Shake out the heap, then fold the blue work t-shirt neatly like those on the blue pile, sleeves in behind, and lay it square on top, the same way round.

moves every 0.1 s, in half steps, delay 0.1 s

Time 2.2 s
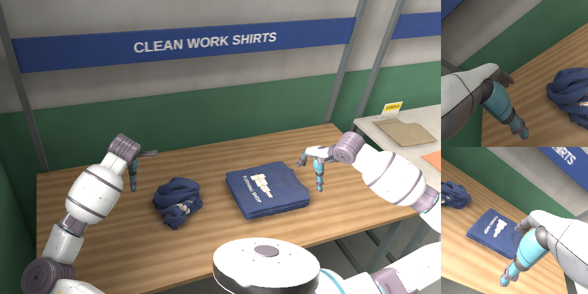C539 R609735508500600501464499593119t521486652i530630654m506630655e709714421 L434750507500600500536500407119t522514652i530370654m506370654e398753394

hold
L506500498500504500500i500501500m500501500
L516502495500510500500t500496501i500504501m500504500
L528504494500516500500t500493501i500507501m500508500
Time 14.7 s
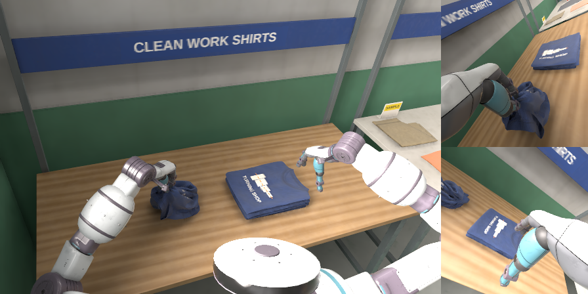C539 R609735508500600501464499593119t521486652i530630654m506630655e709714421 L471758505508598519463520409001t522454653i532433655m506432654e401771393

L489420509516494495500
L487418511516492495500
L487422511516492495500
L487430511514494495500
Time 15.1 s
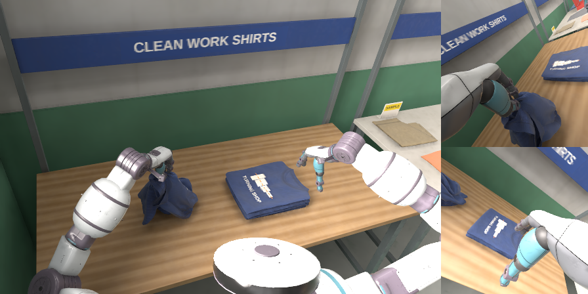C539 R609735508500600501464499593119t521486652i530630654m506630655e709714421 L468742508510595530468531411001t522454653i532432655m507432654e400765394

L489442509512496495500
L493456507510496495500
L494468504508498497500
L496482502
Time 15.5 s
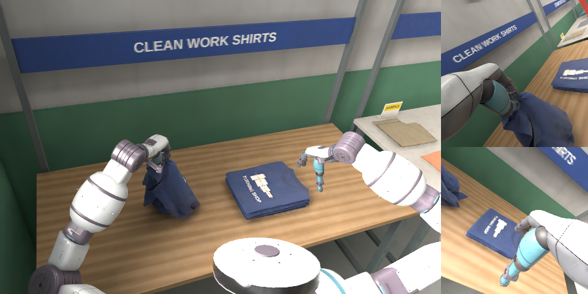C539 R609735508500600501464499593119t521486652i530630654m506630655e709714421 L466729510512592538473540412001t522454653i532432655m507432654e400762396

hold
hold
hold
hold
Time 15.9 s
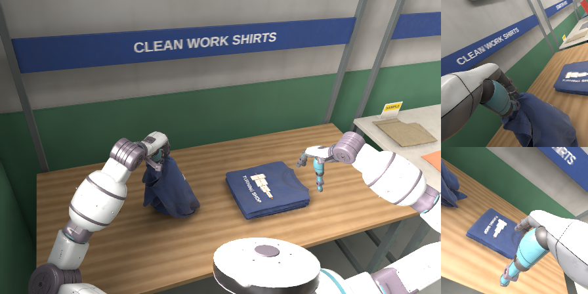C539 R609735508500600501464499593119t521486652i530630654m506630655e709714421 L465727511513591539473541413001t522454653i532432655m507432654e400762396

hold
hold
hold
hold
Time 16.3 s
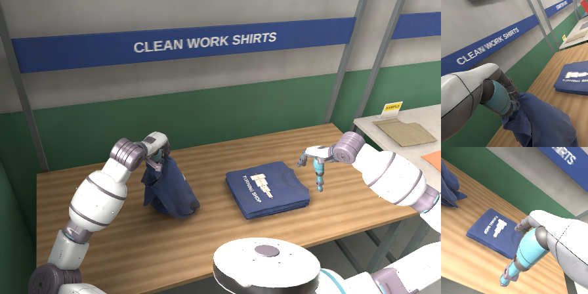C539 R609735508500600501464499593119t521486652i530630654m506630655e709714421 L465727511513591539473541413001t522454653i532432655m506432654e400762396

hold
hold
hold
hold
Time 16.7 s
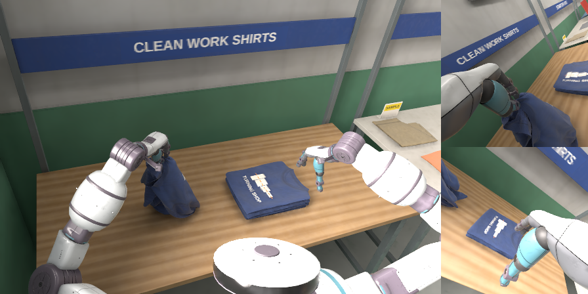C539 R609735508500600501464499593119t521486652i530630654m506630655e709714421 L465727511513591539473541413001t522454653i532432655m507432654e400762396

hold
hold
hold
hold
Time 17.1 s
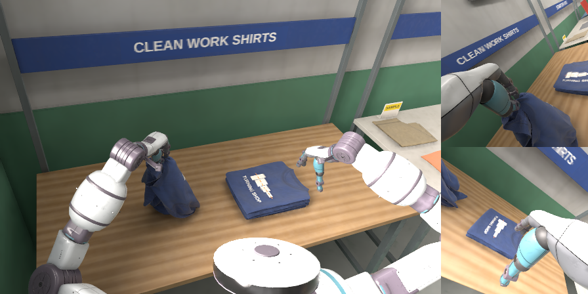C539 R609735508500600501464499593119t521486652i530630654m506630655e709714421 L465727511513591539473541413001t522454653i532432655m507432654e400762396

hold
hold
hold
hold
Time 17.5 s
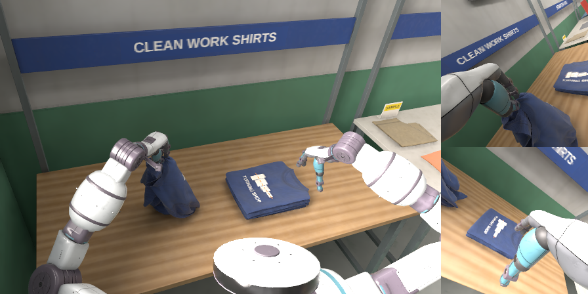C539 R609735508500600501464499593119t521486652i530630654m506630655e709714421 L465727511513591539473541413001t522454653i532432655m507432654e400762396

hold
hold
hold
hold
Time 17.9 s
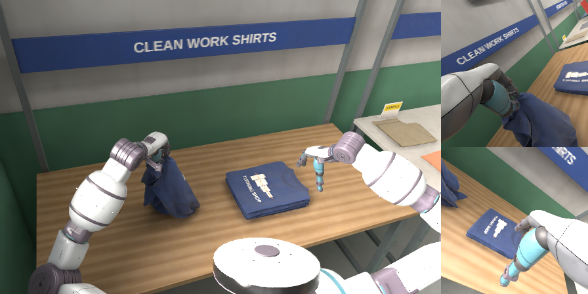C539 R609735508500600501464499593119t521486652i530630654m506630655e709714421 L465727511513591539473541413001t522454653i532432655m506432654e400762396

hold
hold
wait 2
L498478502504498500500
L494454504508496499500
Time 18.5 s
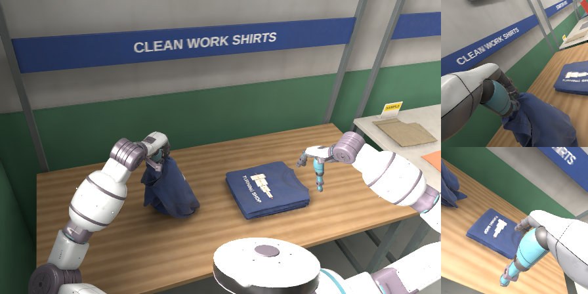C539 R609735508500600501464499593119t521486652i530630654m506630655e709714421 L465727511513591539473541413001t522454653i532432655m507432654e400762396

L491424509514494497500e501470510
L489408511518494497500e501464512
L487396511518494497500
L487396511518494497500
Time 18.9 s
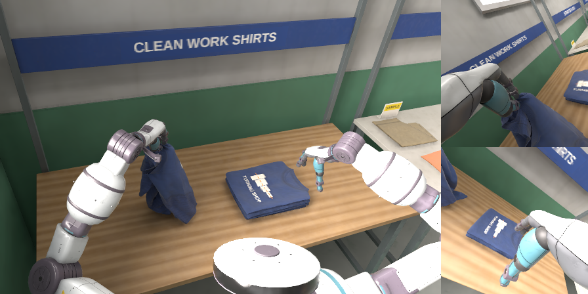C539 R609735508500600501464499593119t521486652i530630654m506630655e709714421 L463711513513586549477550417001t522454653i532432655m506432654e401756398

L485396511520492496500
L487396511520492496500m500510495
L485396511520494498500
L487396511520494498500
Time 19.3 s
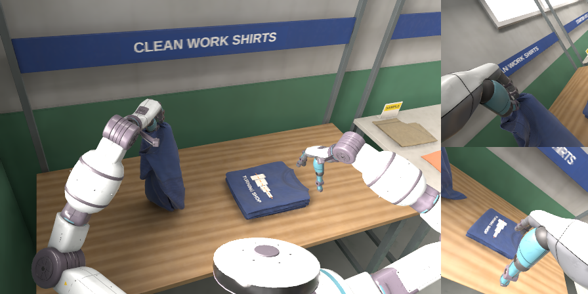C539 R609735508500600501464499593119t521486652i530630654m506630655e709714421 L460689516512579559482561422001t522454652i532432655m506432654e403749403

L487398513520492496500e514456521
L487396513520492496500e514454519
L487396513520492496500e516452519
L487396511520494496500
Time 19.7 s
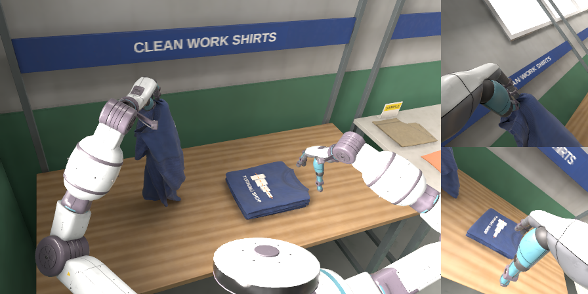C539 R609735508500600501464499593119t521486652i530630654m506630655e709714421 L457667519511571570487570430001t521454652i532432655m506432654e406739408

L485398511520494496500
L487400513520492496500
L487398513520492498500
L487398511520492498500
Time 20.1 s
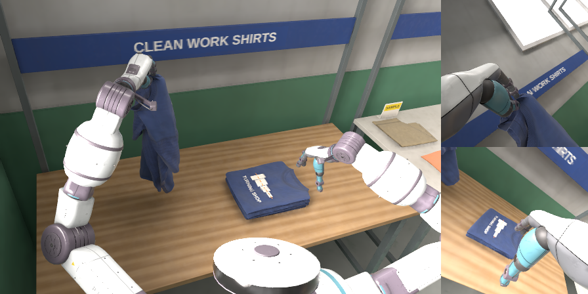C539 R609735508500600501464500593119t521486652i530630654m506630655e709714421 L454646522509561579492579439001t521454652i532432655m506432655e410730412

L489408509518494497500
L491424509516494497500
Re500502500 L493444509512496499500e513472507
L494460506510496499500
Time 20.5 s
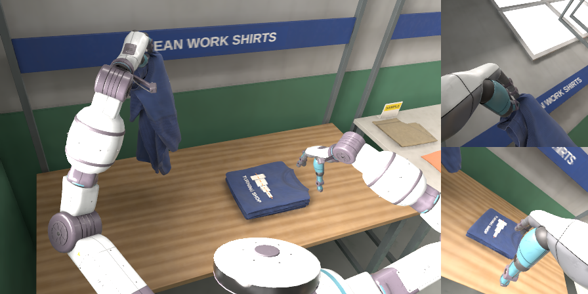C539 R609735508500600501464499593119t521486652i530630654m506630655e709714421 L452628525507552585496585448001t521453652i532432655m506432655e415721416

L496478502
hold
hold
L500500500
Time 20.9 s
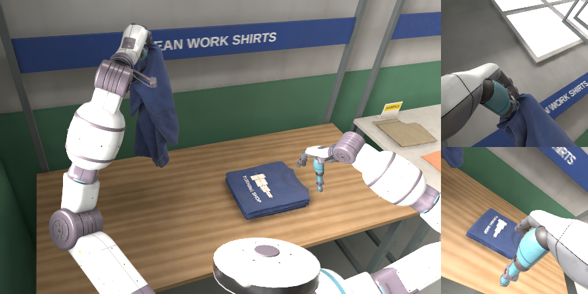C539 R609735508500600501464499593119t521486652i530630654m506630655e709714421 L452624525506550587497587450001t521453652i532432655m506432655e416718417

hold
hold
hold
hold
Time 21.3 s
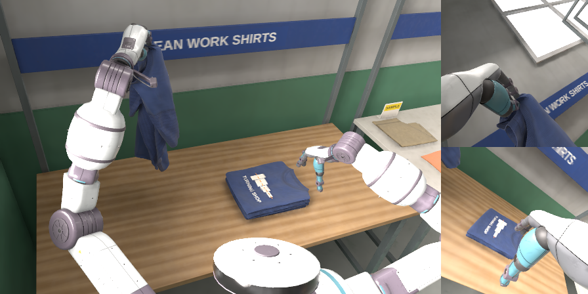C539 R609735508500600501464499593119t521486652i530630654m506630655e709714421 L452624526506550587497587451001t521453652i532432655m506432655e416718417

hold
hold
hold
hold
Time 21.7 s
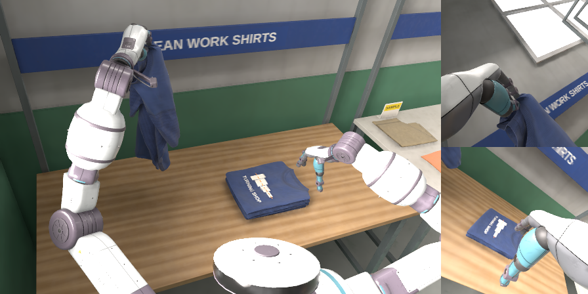C539 R609735508500600501464499593119t521486652i530630654m506630655e709714421 L452624526506550587497587451001t521453652i532432655m506432655e416718417

hold
hold
hold
hold
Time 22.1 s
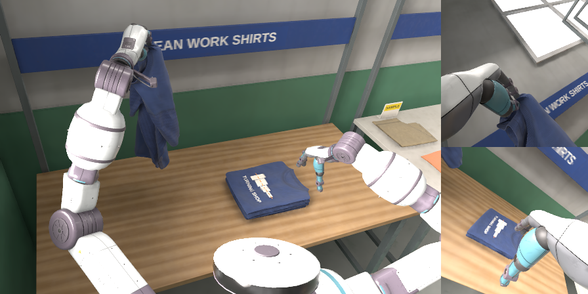C539 R609735508500600501464499593119t521486652i530630654m506630655e709714421 L452624526506550587497587451001t521453652i532432655m506432655e416718417

hold
hold
hold
hold
